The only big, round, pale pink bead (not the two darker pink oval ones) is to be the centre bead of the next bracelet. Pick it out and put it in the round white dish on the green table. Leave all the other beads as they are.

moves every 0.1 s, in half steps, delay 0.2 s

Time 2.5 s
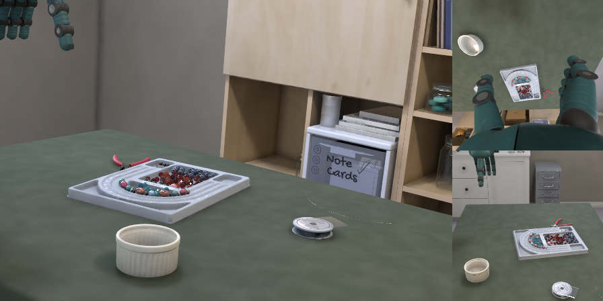C514 R424523527500600500421500562126t500424645i535574647m512574647r488574647l465574647

hold
Ri500503499l500503499
Ri500511495l500511495
Ri500517491l500517491
Ri500519489l500519489
Ri500514491l500514491
Ri500512491l500512491
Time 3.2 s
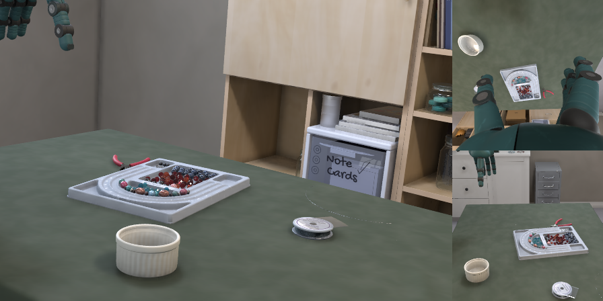C514 R424523527500600500421500562126t500424645i535585641m512574647r488574647l465585641

Ri500509493l500509493
hold
Ri500504497l500504497
R503504504500498500500t500504500m500496500r500496500
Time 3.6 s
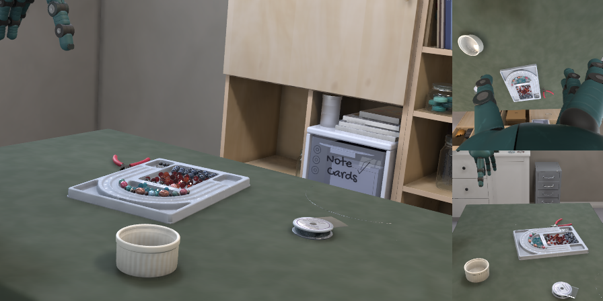C514 R424523526500600500421500562126t500424644i535601631m512574647r488574647l465601631

R510508508500494500500t500507500m500493500r500493500
R515514513502490500500t500510500m500490500r500490500
R517516515502488500500t500511500m500490500r500490500
R520520518502486500500t500510499m500489499r500489499
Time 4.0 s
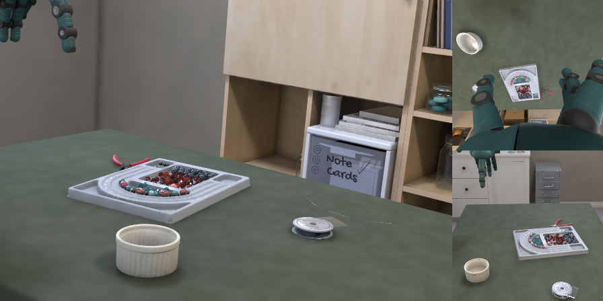C514 R426524528500600500419500559118t500430645i535603629m512567647r488567647l465603629

R525522522502484500500t500508499m500489499r500489499
R527524525504482499500t500506500m500489500r500489500
R530528527502482498500t500506499m500490500r500490500
R535532530502482498500t500507499m500489500r500489500
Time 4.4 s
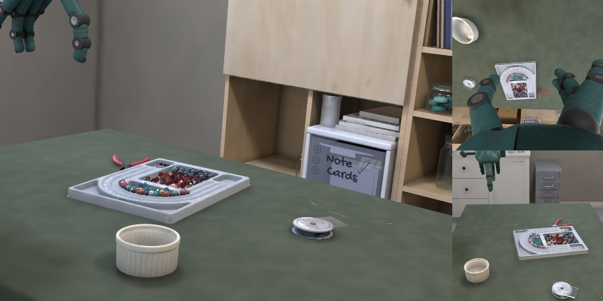C514 R431529532500600502413499549096t500439645i535603629m512553646r488553646l465603629

R537534533502482500500t500508499m500488500r500488500
R540536535504482499500t500509500m500488500r500488500
R540538535504484499500t500510500m500488500r500488500
R538536535504484499500t500510500m500488500r500488500
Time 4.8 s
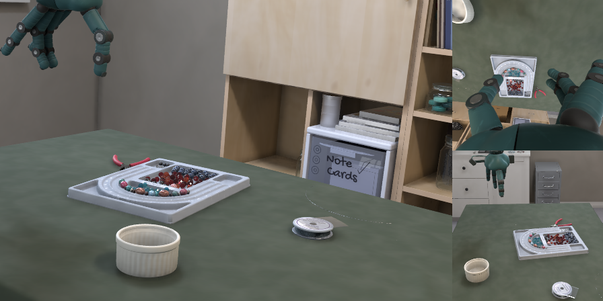C514 R438536539500600503407499537076t500446644i535603629m512540647r488540647l465603629

R540536535502482498500t500511500m500488500r500488500
R539536533502482498500t500511500m500488500r500488500
R539538533504482499500t500510500m500488500r500488500
R537538533504484499500t500511500m500488500r500488500
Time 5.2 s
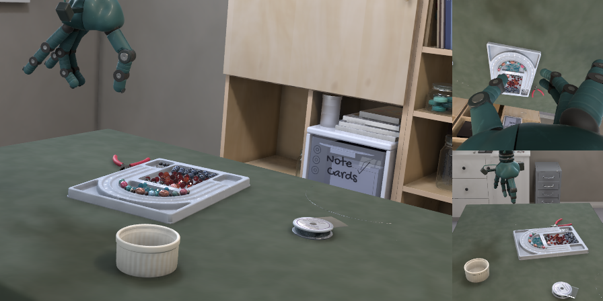C514 R445542545501600504404499527056t500454644i535603629m512529647r488529647l465603629

R538538535504482499500t500512500m500490500r500490500
R538538535502482498500t500512500m500495500r500495500
R539538533502482498500t500512500m500496500r500496500
R537538533504484499500t500512500
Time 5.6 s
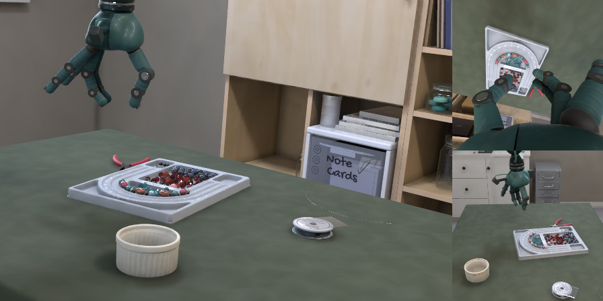C514 R455551553500600507401499513030t500466645i535603629m512515647r488515647l465603629

R537540533504484499500t500513500
R537540533504482499500
R537540533502482498500t500508497i500498502m500493497r500493497l500498502
R539540531502482498500t500502500i500500499m500500499r500500499l500500499
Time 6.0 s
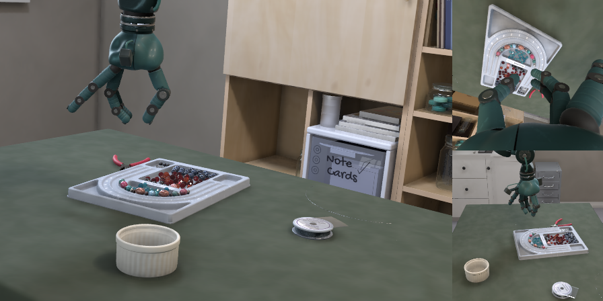C514 R462559560499600509400499500017t500478645i535603629m512513647r488513647l465603629

R535542532504482499500t500503500m500501500r500501500
R535542530504484499500t500505499i500499500m500498500r500498500l500499500
R535546530504484499500t500516494i500499501m500488496r500488496l500499501
R532544528504482497500t500502500i500504497m500501501r500501501l500504497
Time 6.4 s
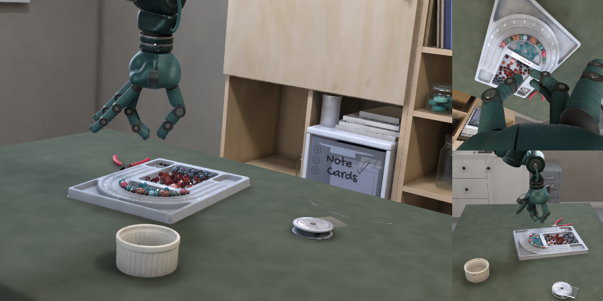C514 R469567566499600510401500489012t500482644i535600632m512512646r488512646l465600632

R529542525502482498500i500504496l500504496
R523538522502482500500i500504496l500504496
R520534518504484499500i500502498l500502498
R515530513504484499500m500502500r500502500
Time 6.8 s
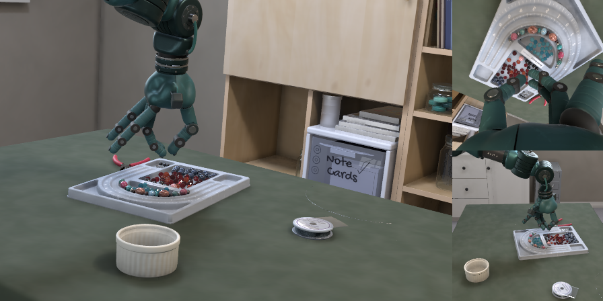C514 R475576572499599511403501477005t500487643i535601631m512510646r488510646l465601631

R511528512502484500500
R508524509502488500500
R507518505502492498500
R504512501502494498500
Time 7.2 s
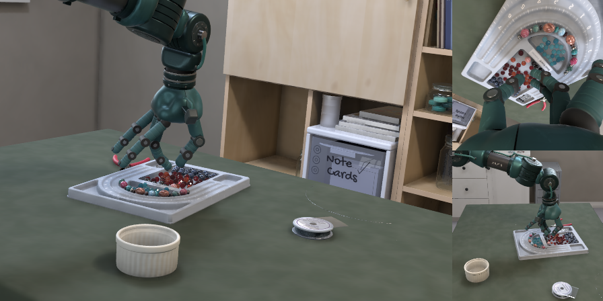C514 R478582575497599512406502466010t500485644i535603629m512513646r488513646l465603629

hold
hold
hold
R500508498
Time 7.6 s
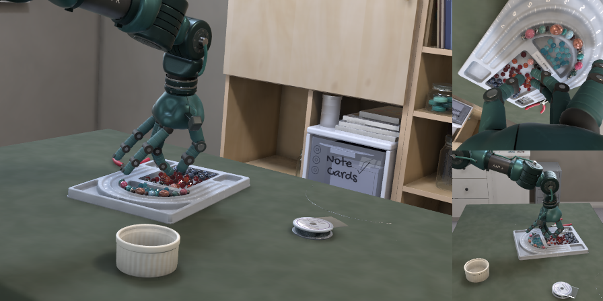C514 R479584575498599513407503462010t500485644i535603629m512513646r488513646l465603629

R499518496500500502500
R499520496
R502516498
R500510500
R500506500
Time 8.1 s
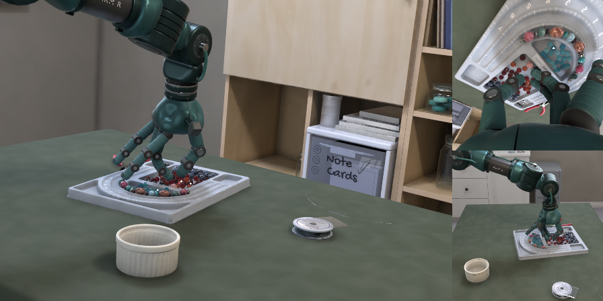C514 R479587575497599513407502462010t500485644i535603629m512513646r488513646l465603629

R500502500
R502502500
hold
R502500502
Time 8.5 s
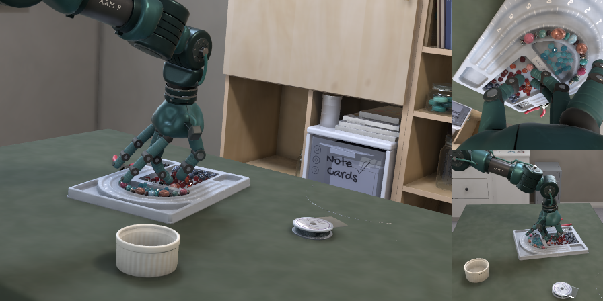C514 R479588575497599513407502462010t500485644i535603629m512513646r488513646l465603629

R502500502
R502500502
R502500500
R502500500
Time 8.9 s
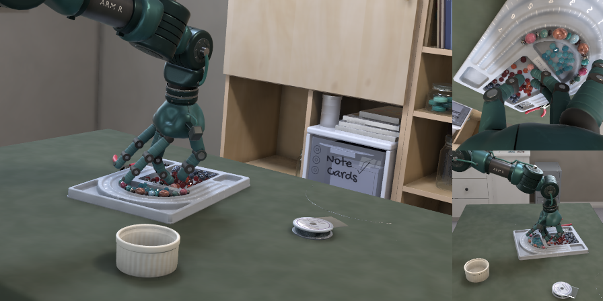C514 R479588575497599513407502462010t500485644i535603629m512513646r488513646l465603629

R504500501
hold
hold
R502500502
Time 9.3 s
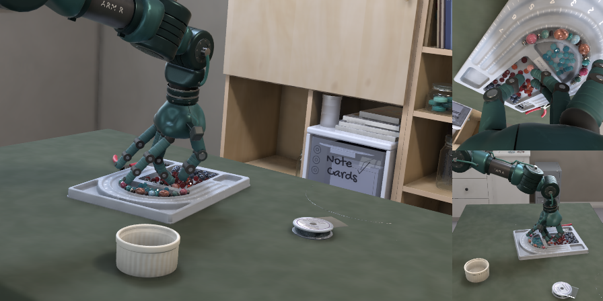C514 R480588575497599513407502462010t500485644i535603629m512513646r488513646l465603629

hold
R502500502
hold
R500500500498504500500
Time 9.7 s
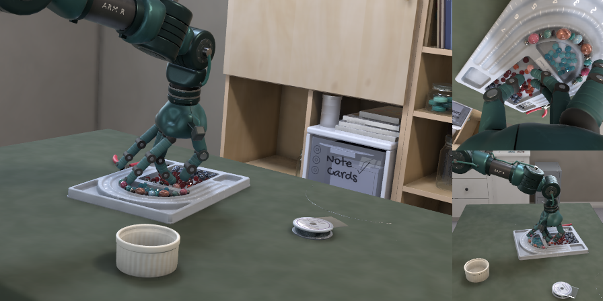C514 R480588575497599513407502462010t500485644i535603629m512513646r488513646l465603629

R500498500496516501500
R500498500494528501500
R502498500494536501500
R502500500492538502500
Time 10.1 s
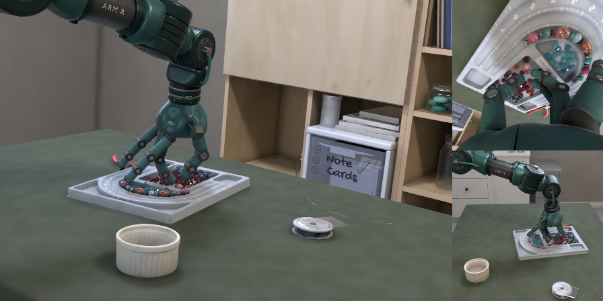C514 R480588575497599512405501469010t500485644i535603629m512513646r488513646l465603629

R500500498492538502500
R500502498492536502500
R502500498492536502500
R502502498492536502500
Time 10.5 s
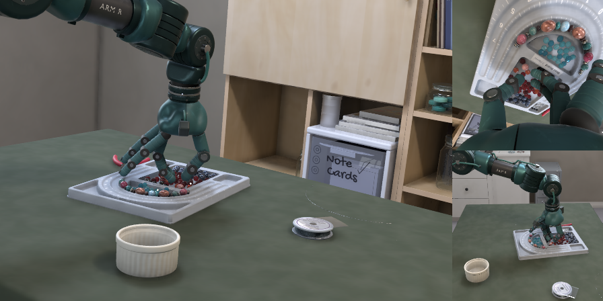C514 R481588575499600508400499493010t500485644i535603629m512513646r488513646l465603629

R502500498492538502500
R502502498492534502500
R502502498496522501500
R500502500
